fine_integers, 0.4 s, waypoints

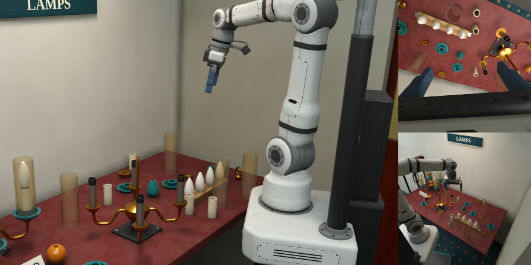R 338 -233 459, 17 -1 -98, -2 100 -1, 110. Camera 92 1384 809, 16 -94 -30, -98 -18 4
33846,-23327,45866,-316,29666,-140,11000

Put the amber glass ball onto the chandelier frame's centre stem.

42066,-10204,46284,-606,28390,34,11000
